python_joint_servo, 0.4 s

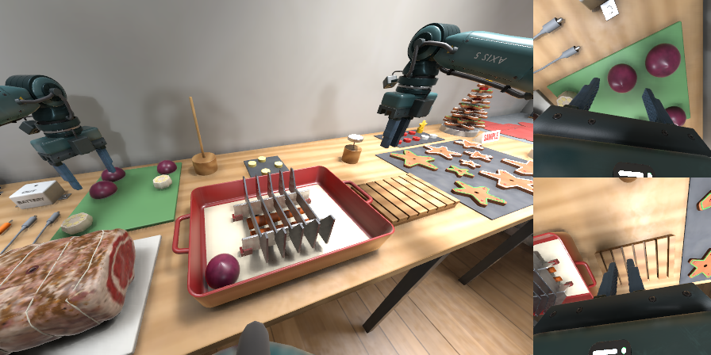R joints 123 43 -112 63 -69 101 3, 540 -355 150, 0 1 -100, 25 -97 -1, 18. L joints 111 51 -106 60 -79 97 -105, 544 441 69, 0 -1 -100, 92 -38 0, 76. Torso joints 252. Base. Head -3 34. Camera 117 -5 338, 82 -5 -56, -5 -100 0
right.servo_j([2.144, 0.755, -1.956, 1.107, -1.208, 1.767, 0.052])
right.gripper.move(0.018)
left.servo_j([1.939, 0.897, -1.856, 1.042, -1.371, 1.692, -1.840])
left.gripper.move(0.076)
torso.move(0.252)
base.move(0.000, 0.000, 0.000)
head.move(-0.055, 0.600)

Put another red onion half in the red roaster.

left.servo_j([1.878, 0.918, -1.844, 1.076, -1.388, 1.636, -1.825])
